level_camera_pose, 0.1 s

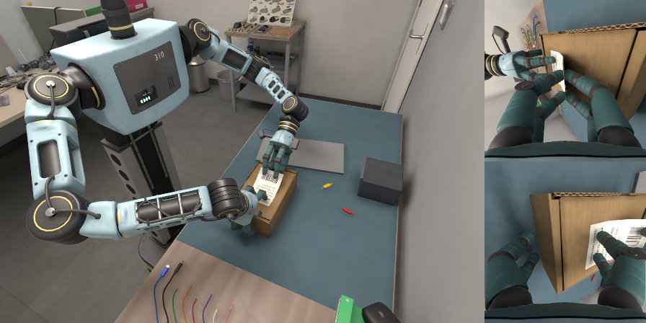R -5 607 450, 25 86 45, 41 -52 75, 85, tips 19 -50 131, 19 51 130, -19 52 130, -19 -50 131. L 59 562 563, -39 55 -73, 33 83 45, 0, tips 19 4 131, 19 -7 131, -19 -5 131, -19 6 130. Base. Camera 1467, -4 67 74, 100 6 0
R499652363525586545541448575085t500500500i500500500m500500500r500500500 L515641391461555427533583545000t500500500i500500500m500500500r500500500 B500500500

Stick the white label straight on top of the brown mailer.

R499654363525586545541449575084i500499500m500498501r500499500 L515641391461556427533583545000t499489495i499517491m499515492r499486494
